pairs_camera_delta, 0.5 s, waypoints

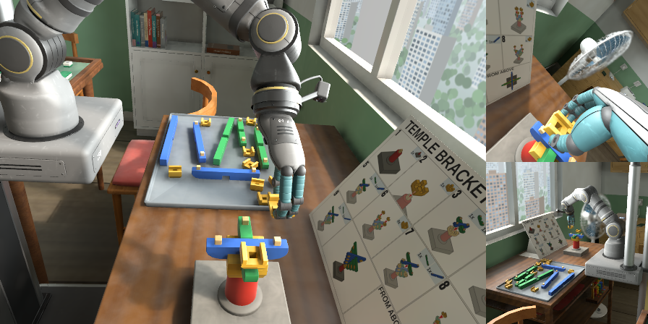R 51 53 466, -10 85 51, 12 52 -85, 27, tips 14 20 104, 20 60 105, 5 60 105. Base. Camera 493, 10 -86 -51

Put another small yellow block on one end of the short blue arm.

position x=+3 y=+16 z=-5 rotation rx=-0.7 ry=+2.1 rz=+0.9 grip=-15 thumb thumb_x=+0 thumb_y=+10 thumb_z=-2 index index_x=-1 index_y=-6 index_z=-2 middle middle_x=+0 middle_y=-5 middle_z=-1 | base forward=+0 left=+0 turn_left=+0.0
